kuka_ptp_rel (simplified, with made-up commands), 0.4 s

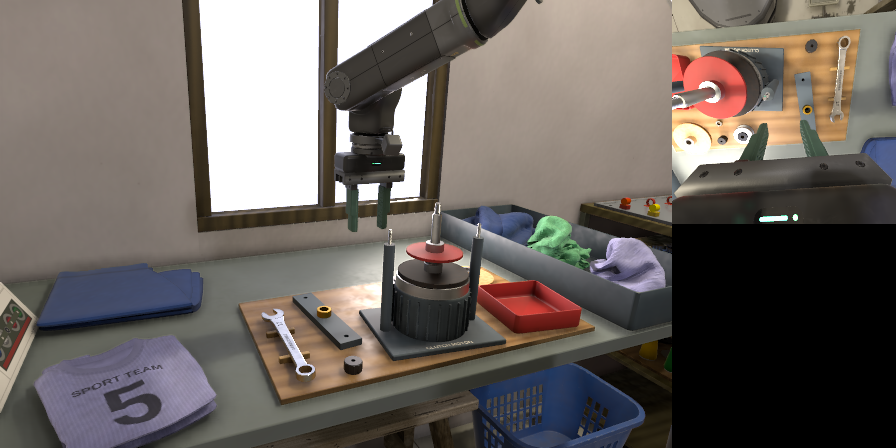R joints -26 50 65 0 64 32, 633 208 206, 1 0 -100, 10 100 0, 45. Torso joints 501. Base. Camera -19 618 423, 85 -45 -28, -47 -88 2

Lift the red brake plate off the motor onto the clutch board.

PTP_REL {A1 3.40, A2 -10.07, A3 7.65, A4 0.39, A5 2.28, A6 1.33}
